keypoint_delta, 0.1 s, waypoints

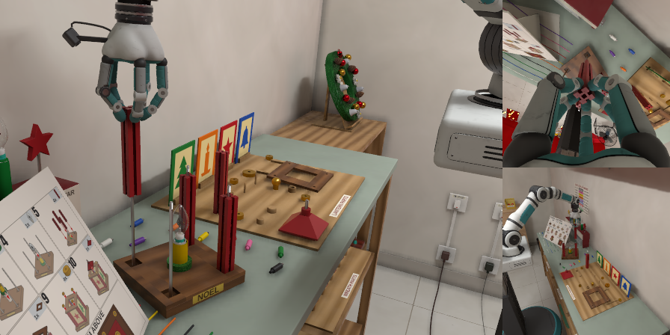R -191 205 808, -3 100 -3, 73 4 69, 18, tips 0 -21 146, 16 -5 144, 9 13 144, -9 12 144, -16 -5 144. Base. Camera 526, 2 34 94, 100 -6 0

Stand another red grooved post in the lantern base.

R495516500522502509501499489t500525483i473500482m503485494r498484493l525497484 B501500500
